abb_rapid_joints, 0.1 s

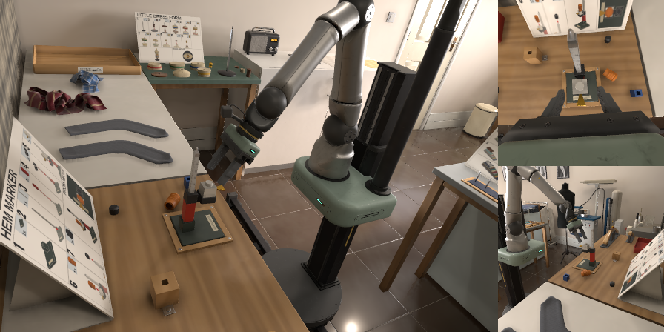R joints 1 9 19 125 -39 19 50, 528 110 981, 54 0 -84, 1 -100 0, 63. Torso joints 468. Camera 860 795 1471, -45 -73 -51, -89 44 16
MoveAbsJ [1.1,9.2,18.9,124.5,-39.0,18.8,50.3], vmax, fine, tool0;
g_MoveTo 62.6;
Set_torso [467.5];

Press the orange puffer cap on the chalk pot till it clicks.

MoveAbsJ [12.6,7.1,26.1,126.6,-22.9,16.2,26.2], vmax, fine, tool0;
g_MoveTo 68.6;
